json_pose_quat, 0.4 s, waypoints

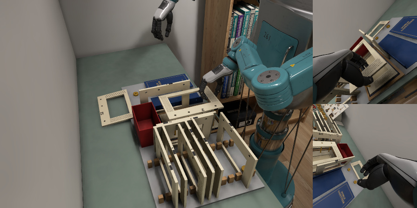R 479 -241 312, 0 0 -100, 91 42 0, 20, tips 15 29 124, 24 65 125, 7 64 125. L 357 -16 127, 4 5 -100, -100 1 -4, 29, tips 16 -24 124, 24 -68 125, 6 -68 125. Base. Camera 756 698 748, -18 -75 -64, -96 28 -5
{"right": {"position": [0.479, -0.241, 0.312], "rotation": [0.001, -0.538, -0.843, -0.002], "gripper": 0.020, "thumb": [0.015, 0.029, 0.124], "index": [0.024, 0.065, 0.125], "middle": [0.007, 0.064, 0.125]}, "left": {"position": [0.357, -0.016, 0.127], "rotation": [0.031, -0.705, 0.709, 0.002], "gripper": 0.029, "thumb": [0.016, -0.024, 0.124], "index": [0.024, -0.068, 0.125], "middle": [0.006, -0.068, 0.125]}, "base": [0.000, 0.000, 0.000]}

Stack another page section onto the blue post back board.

{"left": {"position": [0.357, -0.016, 0.122], "rotation": [0.032, -0.705, 0.709, 0.001], "gripper": 0.014, "thumb": [0.017, -0.043, 0.120], "index": [0.023, -0.059, 0.123], "middle": [0.006, -0.058, 0.122]}}
